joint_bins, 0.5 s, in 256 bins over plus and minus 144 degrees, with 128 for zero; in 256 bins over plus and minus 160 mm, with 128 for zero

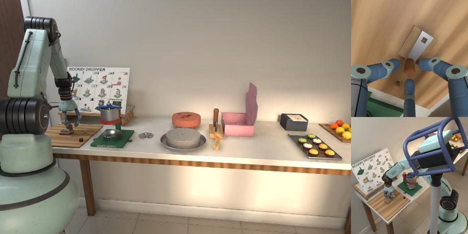R joints -28 33 100 -6 41 22, 439 243 61, 0 0 -100, 98 18 0, 34, tips 0 -25 146, 21 12 146, -22 13 146. Torso joints 281. Base. Camera -555 -659 525, 91 26 -33, 28 -96 0

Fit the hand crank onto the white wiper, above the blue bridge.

128 129 128 128 127 128 47 128 132 127 125 126 128 131 126 128 128 128 128 128
